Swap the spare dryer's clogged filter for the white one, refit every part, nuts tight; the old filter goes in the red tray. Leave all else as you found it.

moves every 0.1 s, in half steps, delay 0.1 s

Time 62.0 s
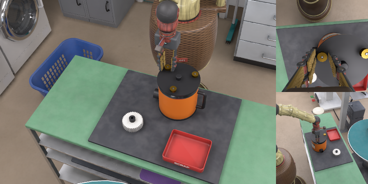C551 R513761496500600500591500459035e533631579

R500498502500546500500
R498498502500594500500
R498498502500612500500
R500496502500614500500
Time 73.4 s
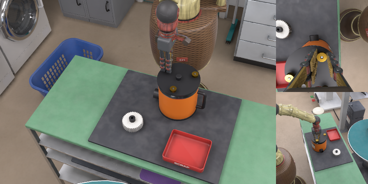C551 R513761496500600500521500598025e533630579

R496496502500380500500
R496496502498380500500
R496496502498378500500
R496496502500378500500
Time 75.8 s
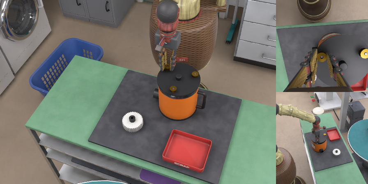C551 R513761496500600500591500459025e533630579

hold
hold
hold
hold
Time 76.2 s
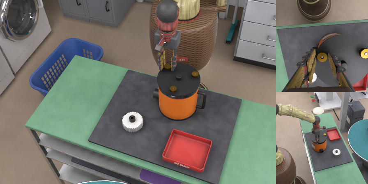C551 R513761496500600500591500459035e533630579

R500498500500544500500
R500498502500588500500
R498498502500608500500
R498498502500608500500
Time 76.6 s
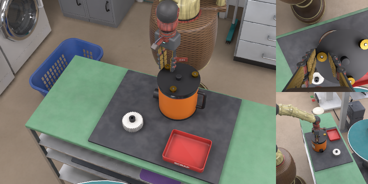C551 R513761496500600500568500426035e533630579

R500496502500608500500
R500496502500608500500
R498498502500608500500
R498498502500608500500
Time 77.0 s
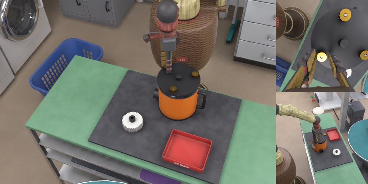C551 R513761496500600500495500400035e533630579

R498498504500608500500
R500496504500608500481
R500496504500608500500
R498496502500600500500
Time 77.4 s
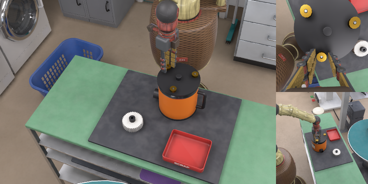C551 R513761496500600500425500434035e533630579

R498498502500562500500
R498498502500524500500
hold
hold
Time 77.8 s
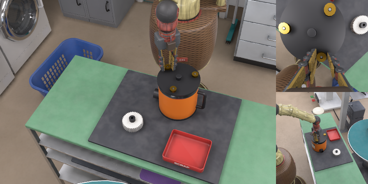C551 R513761496500600500406500467026e533630579

hold
hold
R498496500498456500500
R498496500498412500500
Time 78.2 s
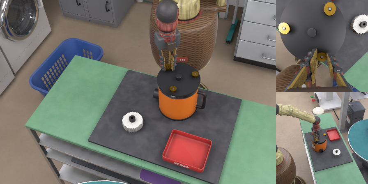C551 R513761496500600500407500464025e532630579

R498494500498392500500
R498494500500390500500
R500494500500390500500
R500494502498390500500
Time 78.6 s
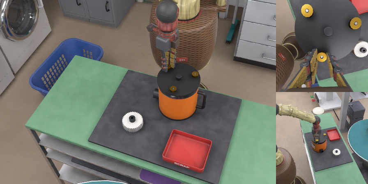C551 R513761496500600501458501409025e533630579

R500492502498390500500
R500492502498392500500
R500492502498392500500
R500492502500392500500
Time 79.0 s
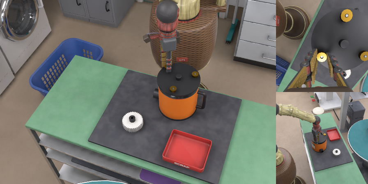C551 R513761496500600500536500407025e533630580

R500494504500392500500
R500496504500400500500
R498496502500436500500
hold
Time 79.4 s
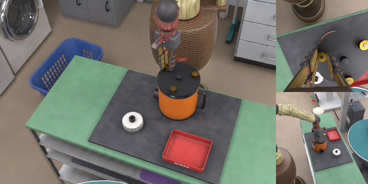C551 R513760496500600500589500455025e533630580

hold
R500498504
R500494504
R500472504
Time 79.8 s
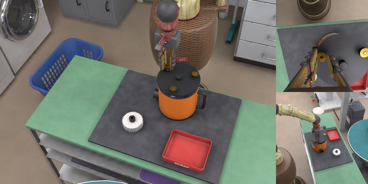C551 R513760496500600500591500459025e533630580

R496448502500504500500
R482436499498530500500
R464438496500560500500
R433454487500586498500
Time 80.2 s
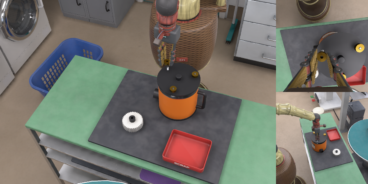C551 R510748496500600500580500440025e533628584

R407474477500600500500
R393500477502606500500
R395518479502608502500
R409548484500608502500
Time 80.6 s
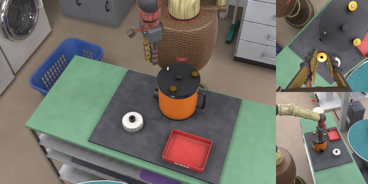C551 R492747491501600501526500403025e526631576

R428572489498608502500
R448592493500608502500
R464600496500608502500
R476608497500608502500
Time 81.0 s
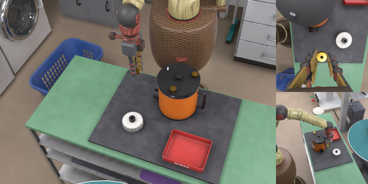C551 R477763488501600501449501414025e516638565

R484608497500608502500
R490608500500608502500
R496608502500604502500
R500598502498596502500
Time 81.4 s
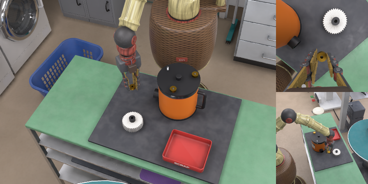C551 R474786487501600501403501476025e510647554

R502584502498580502500
R502566502498548502500
R504550504
R504534502500502500500
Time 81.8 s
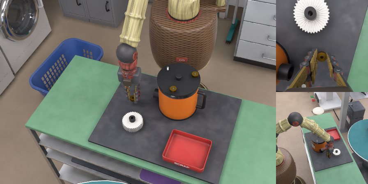C551 R473803487500600500403500523025e506655548

R504524502500500500500
R502510502
hold
hold
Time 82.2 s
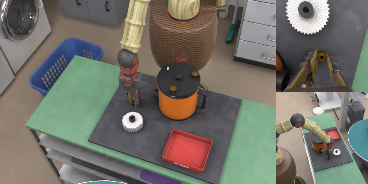C551 R473808487500600500403500524025e505657546

R502502502
R502506502
R502496502
hold
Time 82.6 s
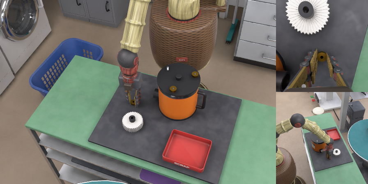C551 R473808487500600500403500523025e505657546

hold
hold
hold
hold
R502496502500500500510
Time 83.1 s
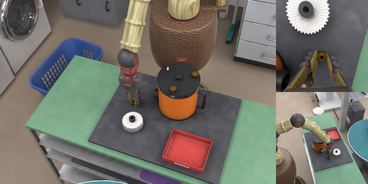C551 R473808487500600500403500523025e505657546

hold
hold
hold
hold
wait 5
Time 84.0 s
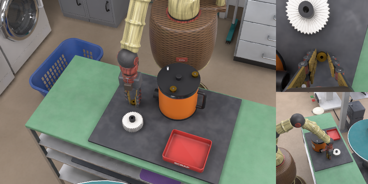C551 R473808487500600500403500523035e505657546

R502490500
R502466502
R502434502500510500511
R502406502500546500500
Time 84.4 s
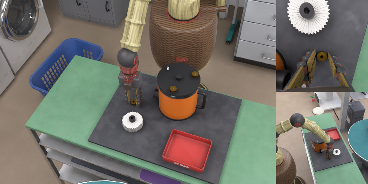C551 R473804487500600500403500524035e507653549

R506388500500582500500
R508378498500602500500
R514376497500610500500
R520374491500612498500
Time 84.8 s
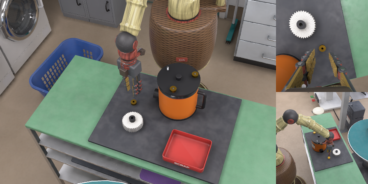C551 R474780487500600499433500575046e514642560

R531376487502612498500
R545384480502612498500
R561398473502612498500
R580428464500608498500
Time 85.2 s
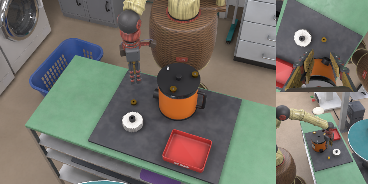C551 R482756483500600500510500600046e521635568

R592458456500604500500
R600482453500602500500
R602494453500600498500
R594506459500594498500
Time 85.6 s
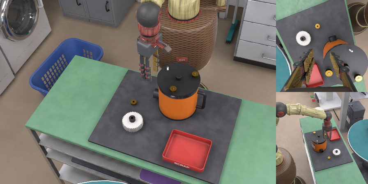C551 R501748474499600500576501565046e528634565

R582518464498586498500
R557528477498568498500
R531530489498548498500
R510522496498528498500
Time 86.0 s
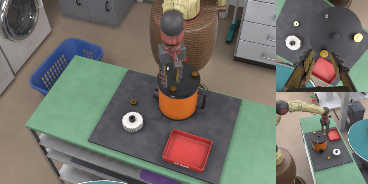C551 R517753467499600500599501515046e532637560

hold
hold
hold
R498512504500500500491
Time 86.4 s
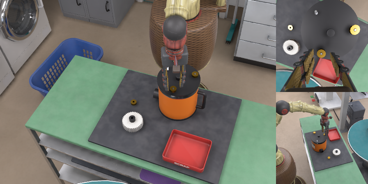C551 R517755466500600500600500506046e532637559

R496528502
R496532502
R498522502
R500512504
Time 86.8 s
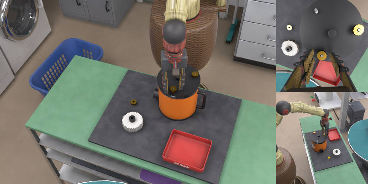C551 R517761466500600500600500506043e531639557

R500502504500500500473
hold
hold
hold
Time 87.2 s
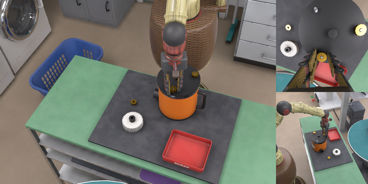C551 R517762466500600500600500506026e531639556

hold
hold
hold
hold
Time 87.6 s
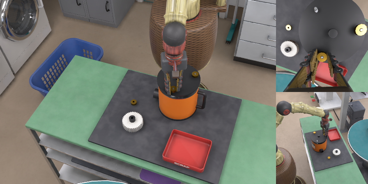C551 R517762466500600500600500506025e531639556

R500498504498454500500
R498498504498408500500
R498496504500388500500
R498496504500388500500
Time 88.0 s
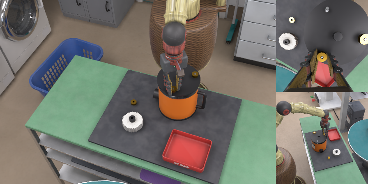C551 R517762466500600500588500547025e531639557

R498496504500388500500
R498498504500386500500
R498498504500386500500
R498498504500388500500
